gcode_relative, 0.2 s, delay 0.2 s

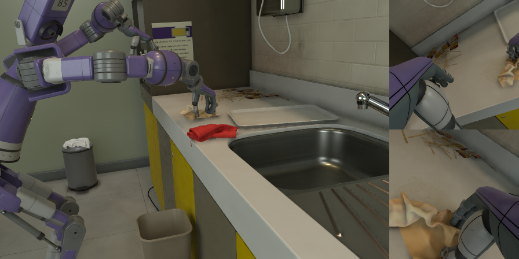R 644 -298 895, -2 15 -99, 96 29 3, 39, tips 15 19 124, 21 73 125, 4 73 125, -12 67 122. L 497 -81 1112, 0 0 -100, -100 0 0, 96, tips 15 12 123, 21 -106 124, 4 -106 125, -13 -107 122. Camera 47 -1447 1192, 42 87 -27, 89 -45 -6

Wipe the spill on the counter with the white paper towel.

T1 G91 G1 X-13.6 Y-32.2 Z0.0 A0.0 B0.0 C0.0 S39.6
